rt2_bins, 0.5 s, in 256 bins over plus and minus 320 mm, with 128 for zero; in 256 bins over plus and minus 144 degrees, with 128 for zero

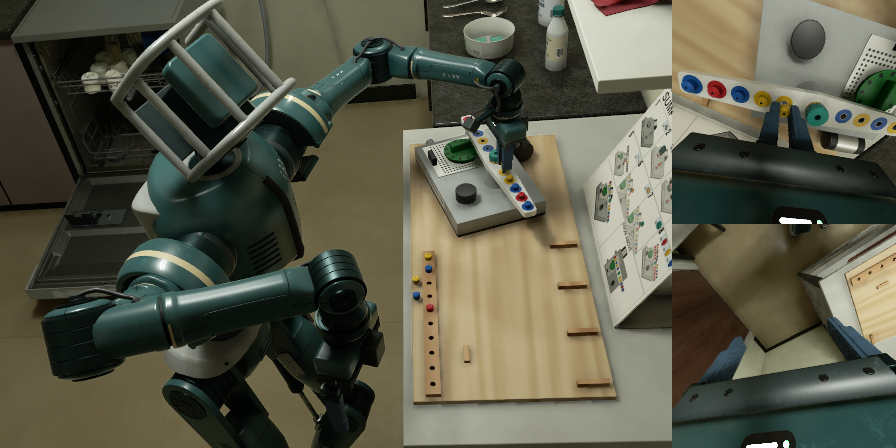R 382 -292 338, 0 0 -100, 0 100 0, 110. L 413 479 140, 0 0 -100, -58 81 0, 13. Base. Camera 709 -885 1236, -35 66 -66, 92 36 -13

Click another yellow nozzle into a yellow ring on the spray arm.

0 128 128 128 128 128 128 0 128 128 121 128 128 128 254 128 128 128
